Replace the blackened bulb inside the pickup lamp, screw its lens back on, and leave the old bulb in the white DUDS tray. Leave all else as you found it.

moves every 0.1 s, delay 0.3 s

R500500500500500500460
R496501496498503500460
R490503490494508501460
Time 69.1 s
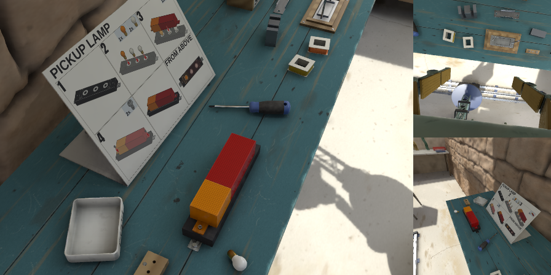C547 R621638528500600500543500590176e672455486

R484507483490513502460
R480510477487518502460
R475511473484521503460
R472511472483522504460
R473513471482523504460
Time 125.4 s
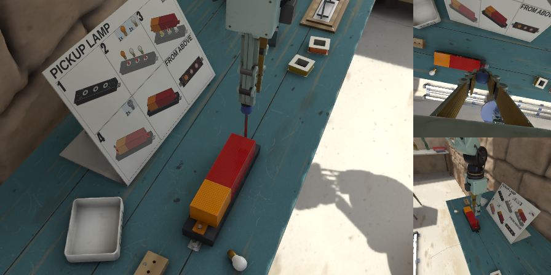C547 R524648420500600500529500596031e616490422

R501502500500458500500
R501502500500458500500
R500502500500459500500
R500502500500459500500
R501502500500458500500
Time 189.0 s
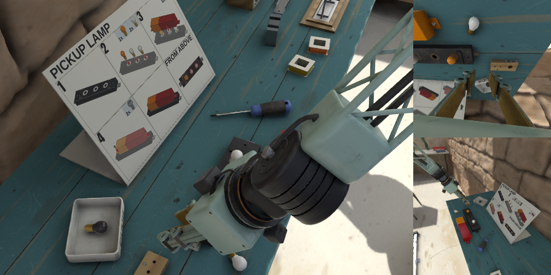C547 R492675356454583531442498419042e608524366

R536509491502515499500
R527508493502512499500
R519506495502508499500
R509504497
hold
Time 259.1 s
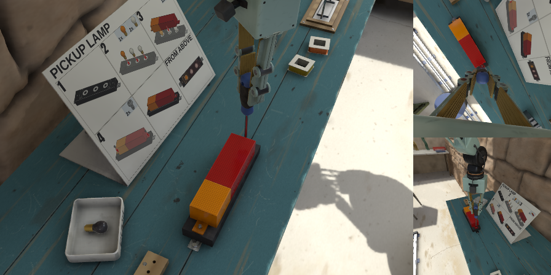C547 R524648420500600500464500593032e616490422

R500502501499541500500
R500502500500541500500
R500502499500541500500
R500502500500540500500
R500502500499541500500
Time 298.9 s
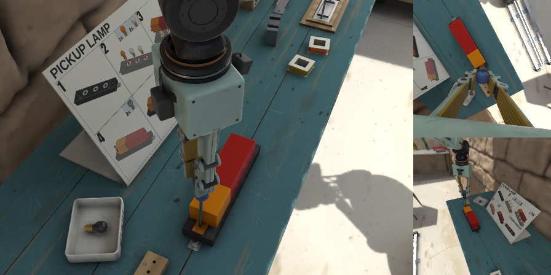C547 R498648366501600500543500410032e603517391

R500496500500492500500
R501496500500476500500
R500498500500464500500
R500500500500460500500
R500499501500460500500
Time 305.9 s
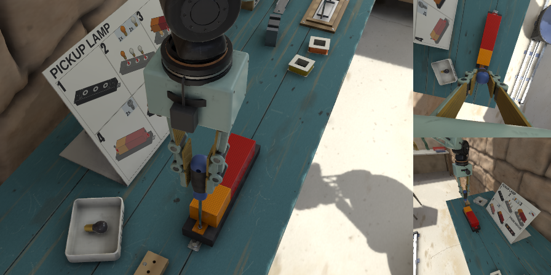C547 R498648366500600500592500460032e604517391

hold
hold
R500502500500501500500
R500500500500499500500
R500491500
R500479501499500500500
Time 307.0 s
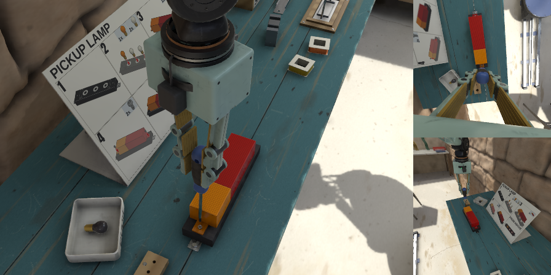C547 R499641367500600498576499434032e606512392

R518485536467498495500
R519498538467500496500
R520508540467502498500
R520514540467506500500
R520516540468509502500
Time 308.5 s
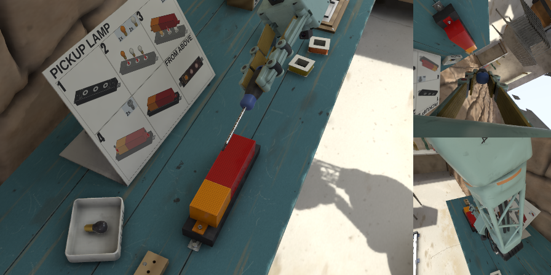C547 R528643422453521415564442450032e610516478

R515534531515524504500
R514537528519522503500
R512539523523519501500
R509539520525517500500
R508536516524514499500
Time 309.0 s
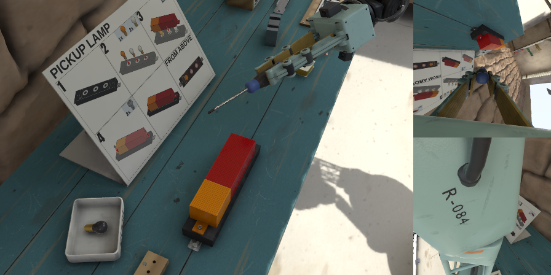C547 R538657442416520449539457419032e610522485

R506530513520511498500
R503522507513507498500
R500517502
R500518499
R501520498500501500500
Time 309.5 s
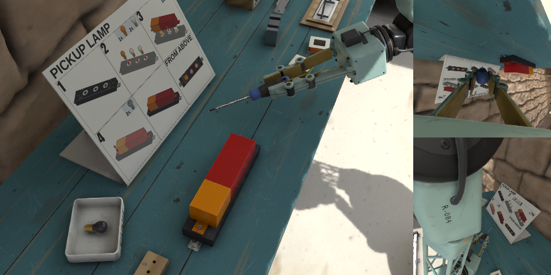C547 R544676454407532484515495401031e602533475

R502521499
R503522500
R502518501
R502513500500500499522
R501507500
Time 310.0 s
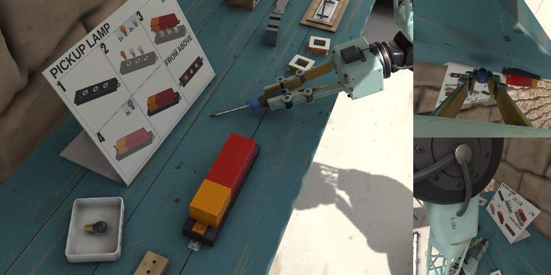C547 R545686454406533489512500401032e597544472

hold
hold
hold
hold
hold
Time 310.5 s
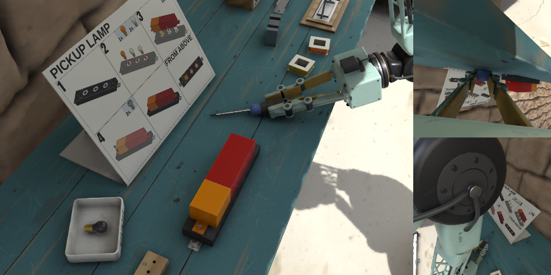C547 R546692454406532489512500401031e596551473

hold
hold
hold
hold
hold
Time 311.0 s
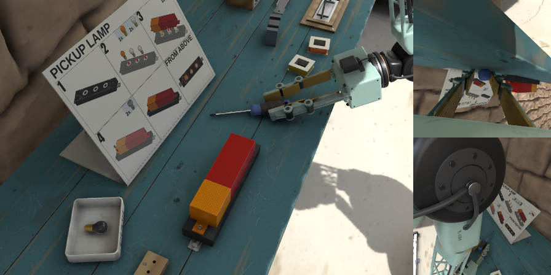C547 R546692454406533489512500401054e596550473

R500489500
R500477500
R503465500
R505458501
R509452501
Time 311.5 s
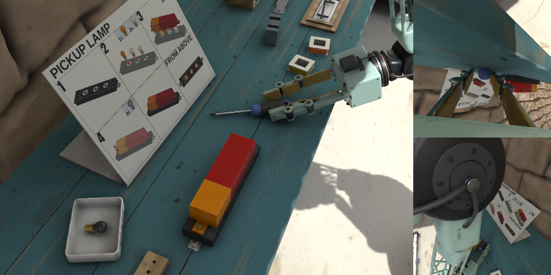C547 R546691454406533489512500401054e596548473

R511451501
R511456501
R510463502
R508472501
R505480500
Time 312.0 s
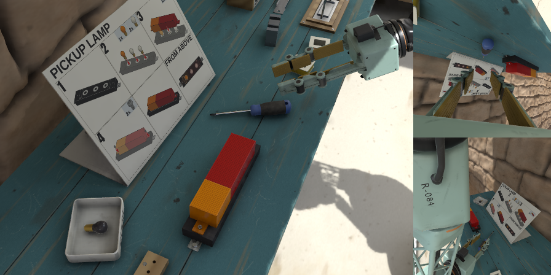C547 R550668455407534489511500401054e604524472

R502490500
hold
hold
hold
hold
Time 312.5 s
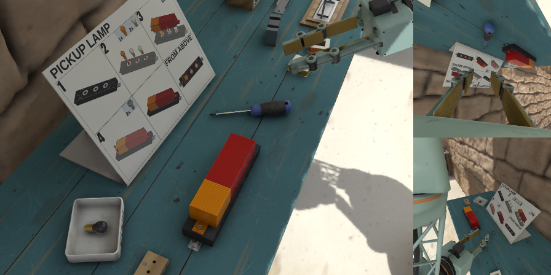C547 R553655455407534489512500401054e611510472

hold
hold
hold
hold
hold
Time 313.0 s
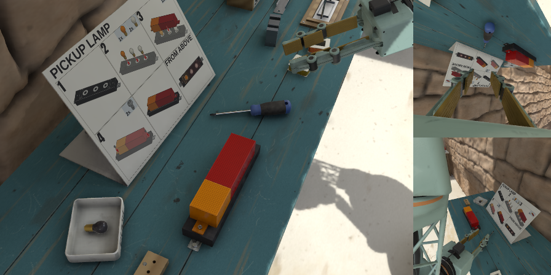C547 R553655455407534489512500401054e611510472

hold
hold
hold
hold
hold
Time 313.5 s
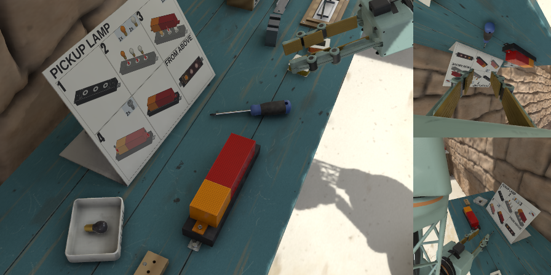C547 R553655455407534489512500401054e611510472

done
